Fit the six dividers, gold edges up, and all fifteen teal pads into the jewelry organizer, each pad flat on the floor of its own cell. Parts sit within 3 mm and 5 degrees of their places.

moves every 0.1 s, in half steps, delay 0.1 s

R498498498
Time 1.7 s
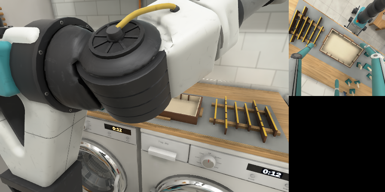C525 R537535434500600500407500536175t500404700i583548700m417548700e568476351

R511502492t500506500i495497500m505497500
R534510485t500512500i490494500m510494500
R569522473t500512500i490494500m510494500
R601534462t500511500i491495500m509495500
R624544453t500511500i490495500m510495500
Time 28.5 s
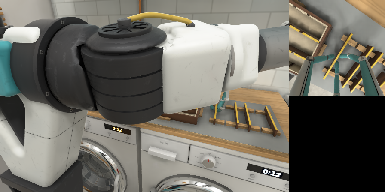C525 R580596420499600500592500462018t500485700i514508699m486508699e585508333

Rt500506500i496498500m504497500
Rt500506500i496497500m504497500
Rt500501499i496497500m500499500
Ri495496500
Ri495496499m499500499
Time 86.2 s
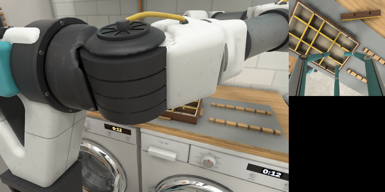C525 R547577430500600500594500465055t500466699i529518699m470517700e579502347

hold
R496496499
hold
B504500499
B516500497
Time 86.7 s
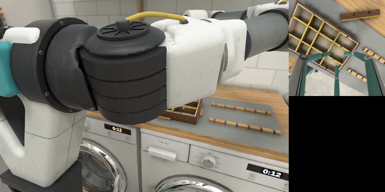C525 R547577430500600500594500465055t500466699i530517699m470517700e579501347

B532499494
B545498491
B552498490
B552499490
B546499491
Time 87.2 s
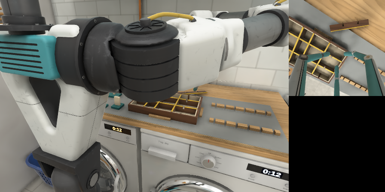C525 R558577446500600500593500462055t500466699i530517699m470517700e586502360

B533499494
B516500497
hold
hold
hold
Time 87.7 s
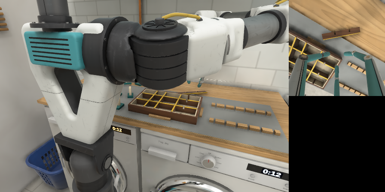C525 R564577455500600500592500461055t500466699i530517699m470517700e593501370

hold
hold
hold
R500496524498516498500
R502498554494534499500
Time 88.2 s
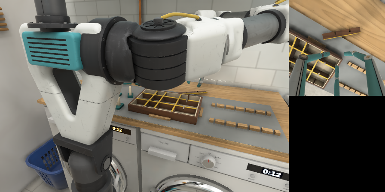C525 R564577455500600500592500461055t500466699i530517699m470517700e592501370

R505502588490562500500
R506512606486584500500
R508538602484600500500
R507564586482602501500
R506578554486582502500
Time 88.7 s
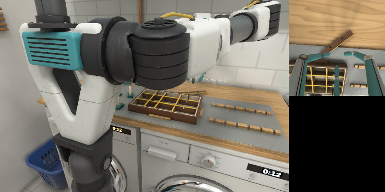C525 R566580473497600491560494420055t500466699i530517699m470517700e582503389

R504572528492556501500
R501546508498528500500
hold
R498504498
hold
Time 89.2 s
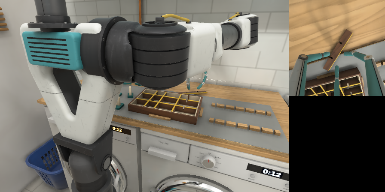C525 R566592478492599487532490406055t500466699i530517699m470517700e575511398

hold
R498500498
R497504496
R495508497500502498500
R495512497
R495512497
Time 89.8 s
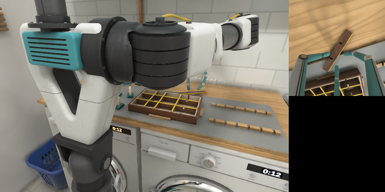C525 R566593478493599487531490406055t500466699i530517699m470517700e576512398

R495512497
R497512496
R497512496
R495512497
R495512497
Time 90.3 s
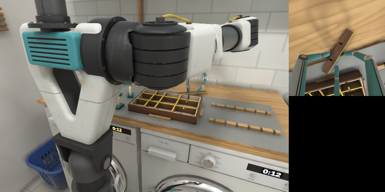C525 R566596477493599487531490405055t500466699i530517699m470517700e576513398

R495512497
R497512496
R495510497
R495510497
R495508497
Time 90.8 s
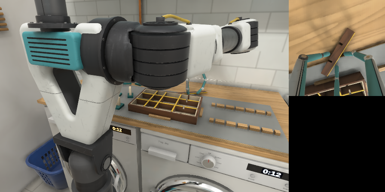C525 R566599477493599487531490405055t500466699i530517699m470517700e576515397

R497508496
hold
hold
R498498498
Rm500501500
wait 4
Rt500503500i497498500m503499500
R496496499t500509500i493495500m508496500
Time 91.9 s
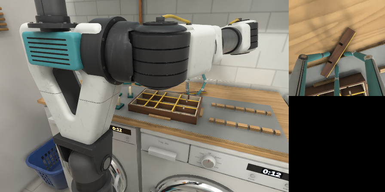C525 R566601477493599487531490405055t500466699i530517699m470517700e576515397

Rt500501500i499499500m502499500
Rt500505499i493496499m509495498
Rt500507498i491495498m511494497
R498498498
Rt500507499m505496499
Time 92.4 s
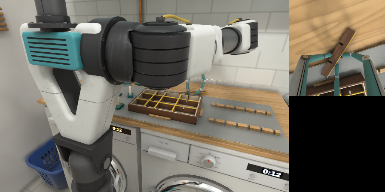C525 R566601477493599487531490405038t500473699i521513699m479513698e576515397

Rt500508499i497495499m502495500
Ri498495499
hold
hold
Ri499494499m501494499
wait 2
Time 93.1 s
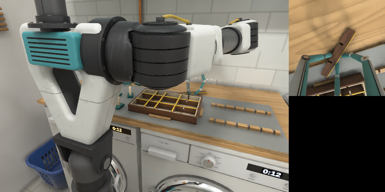C525 R566601477493599487531490405034t500473699i519512698m482512698e576515397

R498500498
hold
Ri500495499m500494499
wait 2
R498492498
R498486498
R498478498
R496474499i495497499m504496499
R496470499
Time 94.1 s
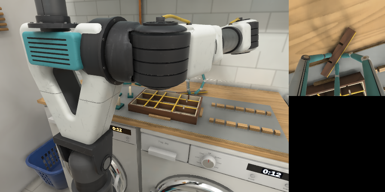C525 R566599476493599487531490405034t500473699i519512698m482512698e576515397

R496470499
R498470498t500507498i498495499
R498470498
R498470498
R497468496
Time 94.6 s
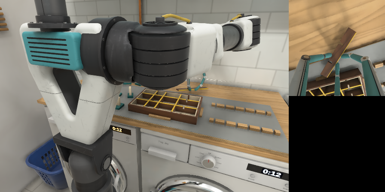C525 R566594477493599487531490405033t500473699i517512698m483512698e576512397

R496462486502496500500
R495454468502488500500i499494499m502494499
R493460430504472499500
R491472390506458497500
R489486362508442499500
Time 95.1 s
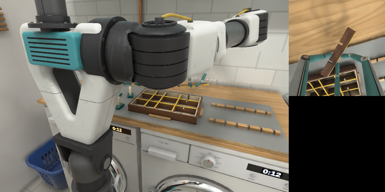C525 R565586472494599488537491407033t500473699i517512698m483512698e580508392

R487492348510432498500
R486496344510426500500e569496356
R486498344510426502500
R486498344509432503500
R486502354507440503500
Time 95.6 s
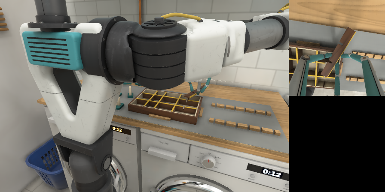C525 R564585442500600494575496434033t500473699i517511698m483512698e596506363

R489514386503454504500
R490524423500470502500i500495499m501494499
R494522460
hold
hold
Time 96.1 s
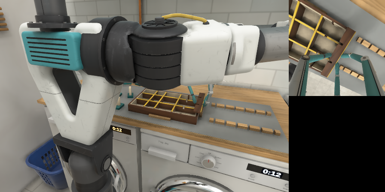C525 R562588420499600498592500460033t500473699i518511698m483512698e601509342

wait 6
R498496500
hold
hold
R498500498500500502500
R496504499
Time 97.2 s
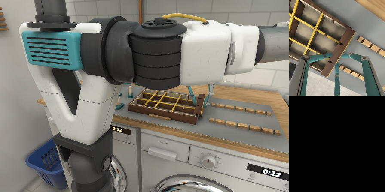C525 R562589420499600497592500461033t500473699i518511698m483512698e601509342

R496508499501500504500
R496510499
R498508498
R498508498
hold
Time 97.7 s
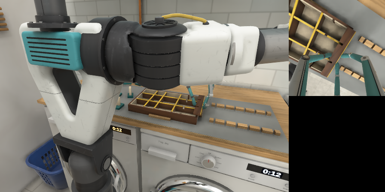C525 R562590420497600497592502461033t500473699i518511698m483512698e601510342

R498504498
hold
hold
hold
Rt500506499i500496500m500496500
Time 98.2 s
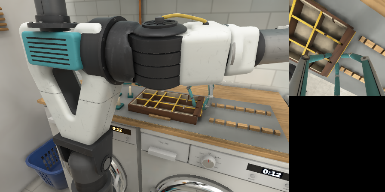C525 R562592420497600498592502461034t500472699i518512698m482512698e601511341

Rt500502500i500499500m500498500
Rt500499500i501500500m499500500
Rt500499500i501501500m499501500
Rt500498500i502501500m498501500
Rt500498500i503501500m497501500
Rt500495500i507503500m493503500
Ri508504501m491504501
Ri507503501
Ri504502501m496502501
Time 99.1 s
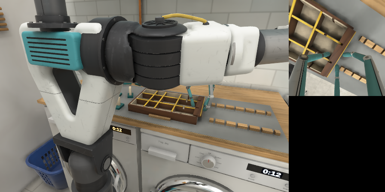C525 R562592420497600498592502461051t500466699i526516699m474516699e601511341

R498496500m498501500
R498480500
R498464498502500502500t500503500i498499500m502498500
R502452498509500517500t500508500i493496500m507495500
R507454493516500536500t500512500i490494500m510494500
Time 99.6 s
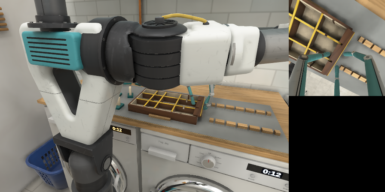C525 R562588420496600498592503461051t500468699i528516699m472516699e601510341

R523464492527500559500t500502500i498498500m502499500
R533480491536500577500t500506498i492495498m508496498
R541496492542502587500t500504500i497498500m503498500
R543514493542502589500t500504500i496498500m503498500
R536530497538502579500t500499501i501501501m499500501
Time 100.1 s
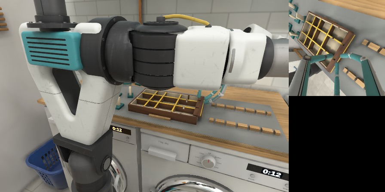C525 R564583420451585518579552467028t500479699i518510699m482510699e601516320

R524544500532502566500t500501500i499499500m501499500
R512550500523502541500t500506498i493496498m507496498
R504550499t500501500i498499500m502499500
R498532498505502507500t500498501i503502501m498501501e501506506
R494516499
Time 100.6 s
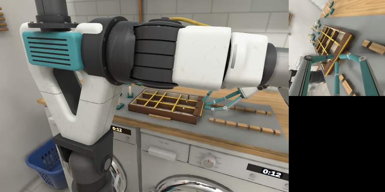C525 R568590420425558532554582478021t500481699i514508698m486508698e600522314

hold
hold
hold
hold
R490500502
R484502504
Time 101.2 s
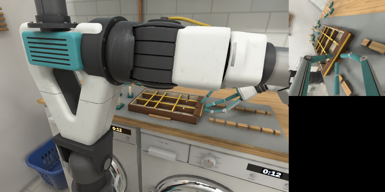C525 R567592421424557532553582478028t500479700i518510699m483510699e600522314

R479504507
R477502508500500498500t500503500i498499500m502499500
Rt500508500i493496500m507496500
R490496502t500511500i490494500m509495500
R498492498t500507498i491495497m508495497
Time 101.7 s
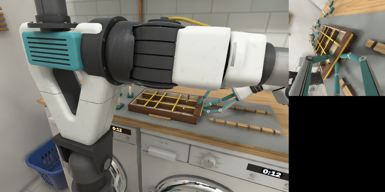C525 R564593422425558532553582478018t500485700i514508699m487508699e600522315

R500492498t500506497i492495496m508495496
R500492498t500508497i492495497m508494497
R500494498i495496499m506496499
hold
Rt500508498i495496498m505495498
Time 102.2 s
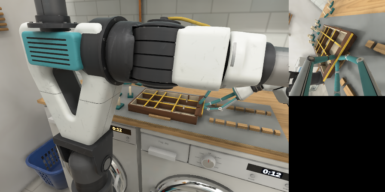C525 R564592422425558532553582478004t500488699i506505698m495505698e600522314

R498496498t500509497i494495497m506494497
Rt500510497i492494497m508494497
R498496498t500511497i491493496m509493496
Rt500512496i490492495m510492495
Rt500513495i489492494m512491494
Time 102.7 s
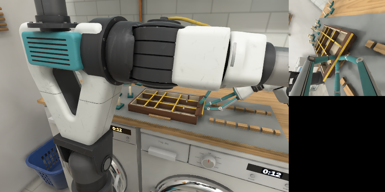C525 R564591422425558532553582478003t500489699i505505698m496504698e600522314

Rt500514495i487491494m513491494
Rt500515494i486490493m514490493
Rt500516494i485490493m515489492
R498488498t500517494i484489492m516489492
R498470498t500518493i483488491m518488491
R492444501497500494500t500519493i482487491m519487490
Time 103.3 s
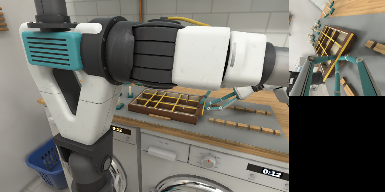C525 R564591422425558532553582478001t500490698i504504697m496504697e600522314

R484418504491500483500t500519492i480487490m520486489
R465412511484498460500t500520492i479486489m521486489
R440426519472498434500t500521491i478485488m522485488
R421452528465498414500t500522491i477485487m524484487e513450597
R414474535461500403500t500523490i476484486m525484486e511434648
